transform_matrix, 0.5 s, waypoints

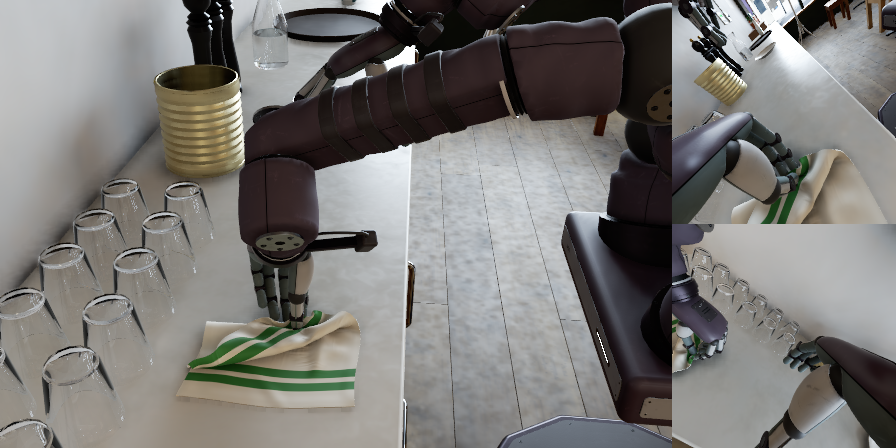R 551 36 188, 0 0 -100, 100 0 0, 114, tips 15 -24 137, 21 109 141, 4 109 141, -13 110 136, -28 111 118. L 611 215 16, 0 -1 -100, -21 98 -1, 0, tips 15 -31 140, 22 -46 141, 4 -45 141, -13 -44 136, -28 -51 120. Camera 485 874 554, 10 -85 -52, -99 -11 0
right matrix: 0.000 1.000 -0.002 0.551 1.000 0.000 -0.001 0.036 -0.001 -0.002 -1.000 0.188; gripper: 0.114; thumb: 0.015 -0.024 0.137; index: 0.021 0.109 0.141; middle: 0.004 0.109 0.141; ring: -0.013 0.110 0.136; little: -0.028 0.111 0.118
left matrix: -0.979 -0.205 0.001 0.611 -0.205 0.979 -0.006 0.215 0.000 -0.006 -1.000 0.016; gripper: 0.000; thumb: 0.015 -0.031 0.140; index: 0.022 -0.046 0.141; middle: 0.004 -0.045 0.141; ring: -0.013 -0.044 0.136; little: -0.028 -0.051 0.120

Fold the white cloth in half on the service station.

right matrix: 0.000 1.000 -0.001 0.551 1.000 0.000 -0.001 0.036 -0.001 -0.001 -1.000 0.188
left matrix: -0.973 -0.231 -0.001 0.608 -0.231 0.973 0.002 0.225 0.001 0.002 -1.000 0.026; thumb: 0.016 -0.041 0.137; index: 0.021 -0.040 0.138; middle: 0.004 -0.042 0.140; ring: -0.013 -0.043 0.136; little: -0.028 -0.045 0.120
